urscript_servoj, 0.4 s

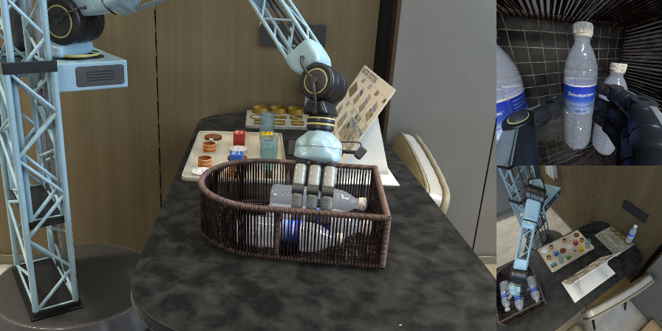R joints 52 64 -25 73 6 39 67, 327 -817 53, -23 -25 -94, -65 -68 34, 48, tips 0 -36 175, 30 35 177, 0 35 177, -30 35 177. Torso joints 509. Base. Camera -353 -1631 523, 50 80 -33, 85 -53 2
servoj([0.9035, 1.1152, -0.4449, 1.2754, 0.1107, 0.6768, 1.1629])
rq_move(174)
set_thumb([0.000, -0.036, 0.175])
set_index([0.030, 0.035, 0.177])
set_middle([0.000, 0.035, 0.177])
set_ring([-0.030, 0.035, 0.177])
set_torso([0.509])
set_base([0.000, 0.000, 0.0000])

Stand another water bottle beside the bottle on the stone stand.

servoj([0.8765, 1.0095, -0.4631, 1.3498, 0.0964, 0.7025, 1.1534])
rq_move(201)
set_thumb([0.000, -0.012, 0.168])
set_index([0.030, 0.021, 0.175])
set_middle([0.000, 0.022, 0.175])
set_ring([-0.030, 0.022, 0.175])
